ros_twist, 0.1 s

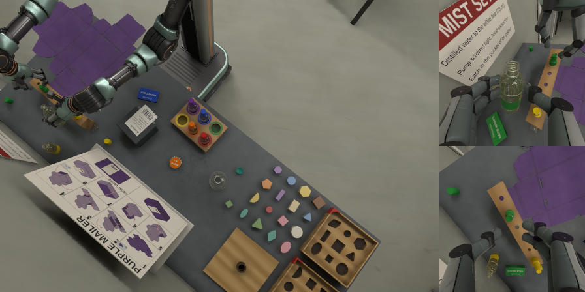R 658 -113 173, 0 0 -100, -91 42 0, 34, tips 0 -26 145, 12 25 146, -12 25 147. L 696 47 223, 54 -61 -58, -84 -41 -35, 30, tips 0 23 145, 12 -24 146, -12 -24 146. Base. Camera 560 700 1303, -13 -10 -99, -63 78 0

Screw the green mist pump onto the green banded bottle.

right_twist: {linear: {x: -0.002, y: -0.026, z: -0.052}, angular: {x: 0.00, y: 0.00, z: 0.00}}
right_gripper: {position: 0.034}
right_thumb: {thumb_x: 0.000, thumb_y: 0.000, thumb_z: 0.000}
right_index: {index_x: 0.000, index_y: 0.000, index_z: 0.000}
right_middle: {middle_x: 0.000, middle_y: 0.000, middle_z: 0.000}
left_twist: {linear: {x: 0.000, y: 0.000, z: 0.000}, angular: {x: 0.00, y: 0.00, z: 0.00}}
left_gripper: {position: 0.015}
left_thumb: {thumb_x: 0.000, thumb_y: 0.000, thumb_z: 0.000}
left_index: {index_x: 0.000, index_y: 0.000, index_z: 0.000}
left_middle: {middle_x: 0.000, middle_y: 0.000, middle_z: 0.000}
cmd_vel: {linear: {x: 0.000, y: 0.000}, angular: {z: 0.00}}
